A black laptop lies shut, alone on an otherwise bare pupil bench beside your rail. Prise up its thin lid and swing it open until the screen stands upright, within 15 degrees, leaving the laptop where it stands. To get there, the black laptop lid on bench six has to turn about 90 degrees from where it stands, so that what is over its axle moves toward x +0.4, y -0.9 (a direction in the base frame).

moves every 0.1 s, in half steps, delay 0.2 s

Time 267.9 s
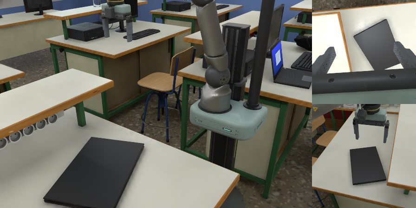C527 R462572534500600500580500440110e546533561

hold
R504512487501498504500
R514530466504496510500
R521544448507494516500
R524552439510492518500
R526560432511490520500
R526562429510490521500
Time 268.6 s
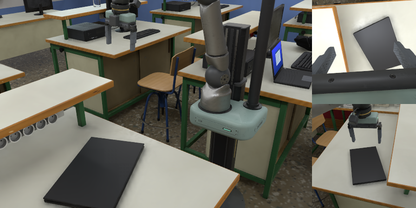C527 R466581524489599505582512444110e553531561

R526562429510490521500
R526562429510490521500
R523566429508490520500
R522566431508490520500
R522566431510490521500
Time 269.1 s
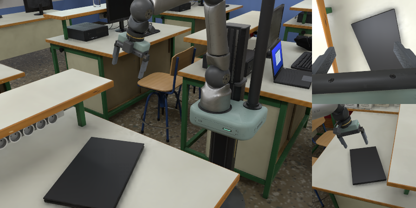C527 R473598504469594512583533454110e557531558

R522568431508490523500
R517568432508490523500
R517570432510490521500
R516572434510490521500
R513572436510490521500
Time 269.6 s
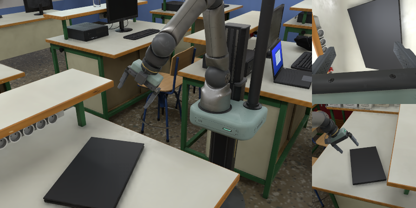C527 R479617485449584517577554466110e553534547

R510574439508490520500
R506578441508490520500
R502580445510490521500
R496580450510490521500
R489576460508492517500
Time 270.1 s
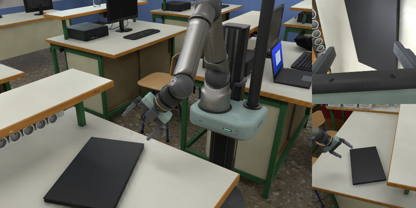C527 R481639468431570519567571479110e547544525

R486570469506494514500
R482562479503496508500
R480554489
R477544497
R480536500e479522487
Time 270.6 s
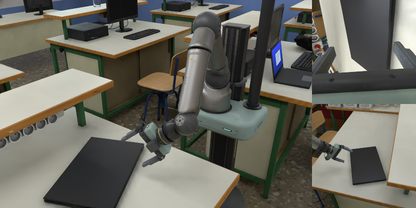C527 R477657461423562518560579486110e544557509

R487522501
R493508501
hold
R500500500
hold
R497506503
